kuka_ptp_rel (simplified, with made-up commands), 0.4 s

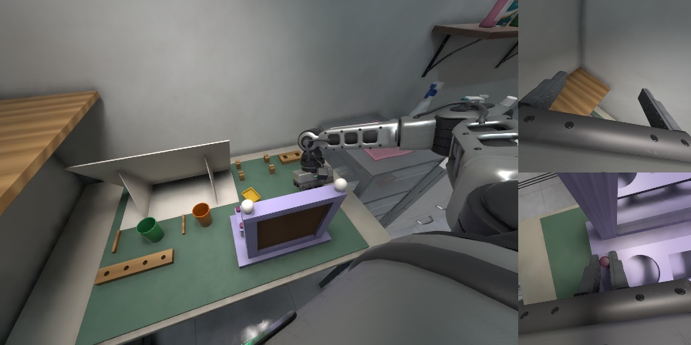R joints 69 68 -96 98 -81 88 -139, 301 -343 107, -48 11 -87, 22 97 0, 15. L joints 151 8 -105 45 -92 88 -134, 533 146 806, 85 27 -45, 30 -95 0, 110. Torso joints 482. Base. Head -29 46. Camera 111 -39 577, 61 -33 -72, -48 -88 0

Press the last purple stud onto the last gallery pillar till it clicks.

R: PTP_REL {A1 0.27, A2 0.24, A3 0.19, A4 0.33, A5 0.12, A6 0.39, A7 0.14}
R: GRIP(0.0)
